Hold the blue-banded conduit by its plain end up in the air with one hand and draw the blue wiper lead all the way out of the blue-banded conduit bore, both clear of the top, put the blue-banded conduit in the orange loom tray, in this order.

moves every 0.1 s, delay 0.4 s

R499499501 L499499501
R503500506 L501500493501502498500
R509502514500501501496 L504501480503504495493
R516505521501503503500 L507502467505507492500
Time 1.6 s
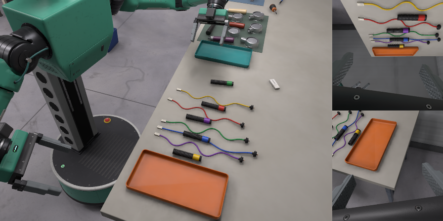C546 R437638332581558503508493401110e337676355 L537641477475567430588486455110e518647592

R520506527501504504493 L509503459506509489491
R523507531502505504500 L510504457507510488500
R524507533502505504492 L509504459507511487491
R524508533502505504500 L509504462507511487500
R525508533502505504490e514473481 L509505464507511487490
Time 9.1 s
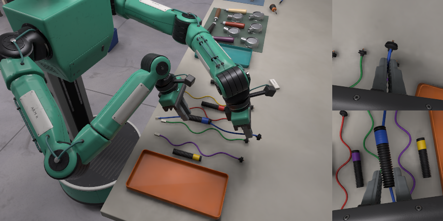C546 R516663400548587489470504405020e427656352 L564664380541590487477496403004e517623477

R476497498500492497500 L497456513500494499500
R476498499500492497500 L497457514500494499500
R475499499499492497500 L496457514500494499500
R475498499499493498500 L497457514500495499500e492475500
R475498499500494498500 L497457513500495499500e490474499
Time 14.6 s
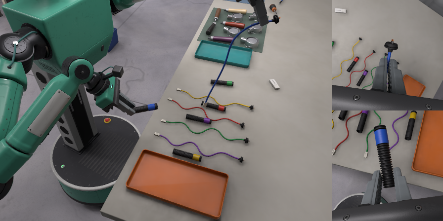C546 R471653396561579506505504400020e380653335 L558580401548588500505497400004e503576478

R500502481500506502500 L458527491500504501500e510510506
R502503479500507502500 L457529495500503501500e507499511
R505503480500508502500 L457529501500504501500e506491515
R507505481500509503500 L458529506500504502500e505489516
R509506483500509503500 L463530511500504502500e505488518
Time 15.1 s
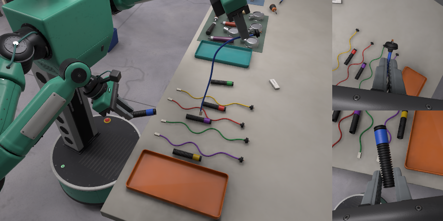C546 R470653390561579503500504400020e375651335 L545588396548588498501497400004e509581481

R510508484500508502500 L469532512500504502500e507496515
R510509485500508502500 L482532509500503502500e510508509
R511510486500508502500 L495532504500503502500e511515504
R512511488500508502500 L511535498500504501500e511520501
R511512489500508502500 L524537493500504501500e511524499
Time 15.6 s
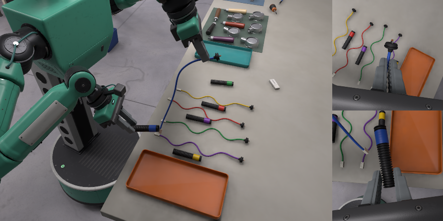C546 R473656379556582495485505401020e374651335 L523605397547588494493497400004e512577490

R511513489501508502500 L531537490500505501500e510526497
R510514490501509502500 L533538489500505500500e508526495
R510516491500509503500 L532538489499505500500e509532495
R510517492500508503500 L530539490499505501500
R509518493500507502500 L529541491499505501500
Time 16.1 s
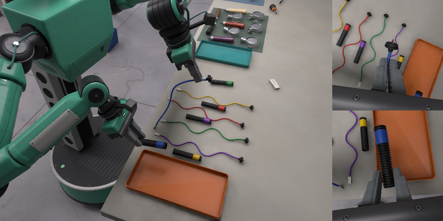C546 R479663371552585488470504405020e378654335 L523624397544589492487497401004e518584492

R508519494500507501500 L528541492500505500500
R506518495500506501500 L527541491500504500500
R504517496500504501500 L527542491499504500500e500528491
R504516497 L527542492499504500500e498525489
R503514498 L527542492500504500500
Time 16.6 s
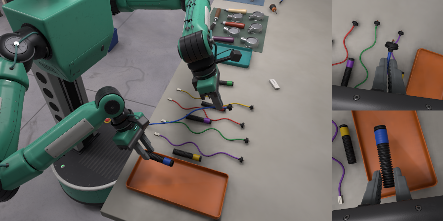C546 R485672365545587482456504411020e383658337 L540647391541590487478497403004e523600490

R502513499500500500500 L525541492500504500500
R501511499 L523539493499504500500
R501509500 L520533494499503500500
R501507500 L515526495499502500500
R500506500 L511519497
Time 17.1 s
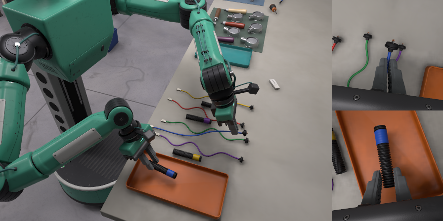C546 R488682363543588479450504414020e384662339 L555671385539591485470497405004e522615486

R499504501 L507513498500501500500
L504505500
R500500501 L500501501
hold
hold
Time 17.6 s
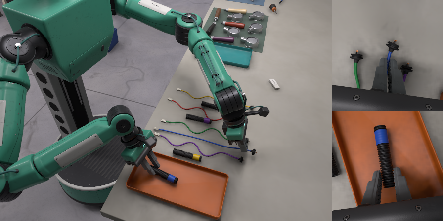C546 R489688361542588479450504414020e382664340 L565688381538591483466496406004e519627480

hold
hold
hold
L500498501
hold
